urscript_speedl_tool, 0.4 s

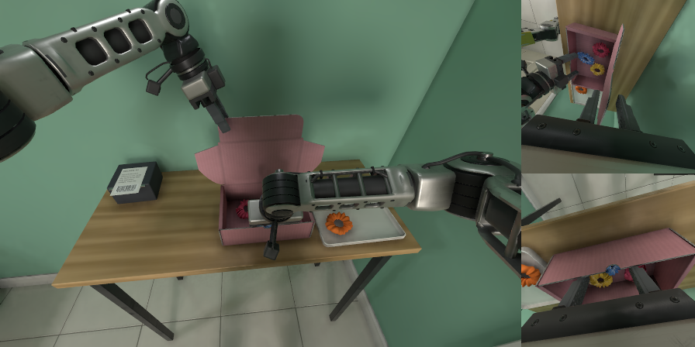R 25 462 321, -4 93 38, -99 0 -10, 70. L -84 250 447, 37 93 3, -11 1 99, 30. Base. Camera 529, 0 68 74, 100 0 0

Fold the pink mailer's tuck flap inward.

speedl(in_tool([0.001, 0.001, 0.000, 0.00, 0.00, 0.00]), a=5) # right
rq_move(93) # right
speedl(in_tool([0.000, 0.000, 0.020, 0.00, 0.00, 0.00]), a=5) # left
rq_move(184) # left
set_base([0.000, 0.000, 0.000])
